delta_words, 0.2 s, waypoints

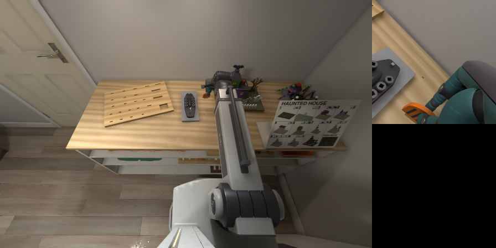R 140 647 656, -1 100 1, -16 -1 99, 0, tips 20 37 123, 20 54 121, 5 29 74, -8 26 70, -18 29 63. Base. Head 0 57. Camera 799, 0 84 54, 100 0 0

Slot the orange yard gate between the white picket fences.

R right 57 up 4 near 8 cw 1t501510497i500491497m500500500r500500498l501500502 B500500500
